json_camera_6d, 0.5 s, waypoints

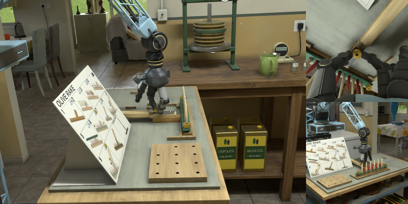R 18 23 1369, 5 94 34, -51 -27 82, 20, tips 0 -23 175, 30 119 162, 0 20 177, -30 115 166. Base. Camera 565, -5 -94 -34
{"arm": {"position": [0.018, 0.023, 1.369], "rotation": [-0.858, 0.217, -0.465, -0.511, -0.273, 0.815], "gripper": 0.020, "thumb": [0.000, -0.023, 0.175], "index": [0.030, 0.119, 0.162], "middle": [0.000, 0.020, 0.177], "ring": [-0.030, 0.115, 0.166]}, "base": [0.000, 0.000, 0.000]}

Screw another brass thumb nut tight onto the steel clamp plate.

{"arm": {"position": [0.018, 0.022, 1.368], "rotation": [-0.964, 0.139, -0.228, -0.262, -0.320, 0.911], "gripper": 0.004, "thumb": [0.000, 0.007, 0.160], "index": [0.030, 0.104, 0.172], "middle": [0.000, -0.025, 0.150], "ring": [-0.030, 0.107, 0.171]}, "base": [0.000, 0.000, 0.000]}
